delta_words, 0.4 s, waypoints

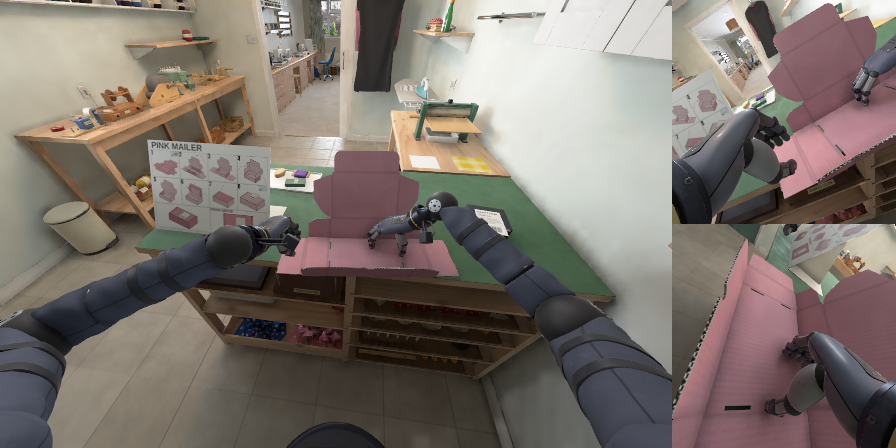R 160 532 476, 0 100 2, -92 -1 39, 77, tips 15 1 124, 21 92 125, 4 93 125, -13 93 122, -27 93 108. L -112 439 409, 24 94 25, -10 27 -96, 30, tips 14 -24 124, 21 -70 125, 4 -69 125, -12 -70 121, -28 -72 110. Base. Head 2 42. Camera 548, 0 67 75, 100 0 0

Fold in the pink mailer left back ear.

R right 1 down 20 near 1 tipnear 1 close 15t500510501i500500500m500501502r500500500l500501499 L left 3 down 9 away 57 tipnear 1 ccw 2 tipright 1 open 1t500500500i500500500m500500500r500500500l500500500 B500500500 E499500
